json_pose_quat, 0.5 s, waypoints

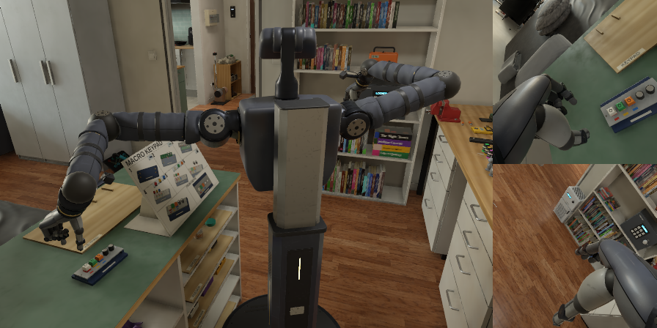R 460 -401 290, 0 0 -100, 100 0 0, 96, tips 15 -12 123, 21 106 124, 4 106 125, -13 107 122, -28 104 102. L -169 630 152, 0 0 -100, -53 -85 0, 28, tips 15 -17 124, 15 -77 126, 6 -43 74, -10 -40 66, -22 -39 59. Base. Camera -983 264 714, 90 -12 -41, -14 -99 -2
{"right": {"position": [0.460, -0.401, 0.290], "rotation": [0.000, -0.707, -0.707, 0.000], "gripper": 0.096, "thumb": [0.015, -0.012, 0.123], "index": [0.021, 0.106, 0.124], "middle": [0.004, 0.106, 0.125], "ring": [-0.013, 0.107, 0.122], "little": [-0.028, 0.104, 0.102]}, "left": {"position": [-0.169, 0.630, 0.152], "rotation": [0.000, 0.961, -0.276, -0.002], "gripper": 0.028, "thumb": [0.015, -0.017, 0.124], "index": [0.015, -0.077, 0.126], "middle": [0.006, -0.043, 0.074], "ring": [-0.010, -0.040, 0.066], "little": [-0.022, -0.039, 0.059]}, "base": [0.000, 0.000, 0.000]}

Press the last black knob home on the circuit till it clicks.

{"done": true}
